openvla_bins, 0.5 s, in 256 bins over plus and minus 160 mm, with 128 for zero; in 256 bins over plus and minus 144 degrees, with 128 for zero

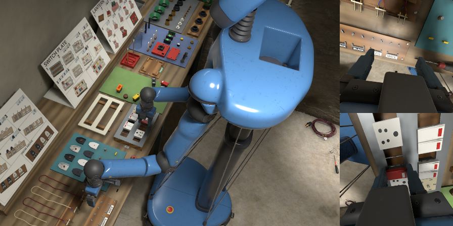R -133 46 1774, -12 60 79, -93 -34 12, 43. L -316 349 1438, -12 60 79, 28 -74 61, 94. Base. Camera 1508, 11 -60 -79

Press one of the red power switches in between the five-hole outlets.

127 134 135 128 128 128 93 128 128 128 128 128 128 255 128 128 128
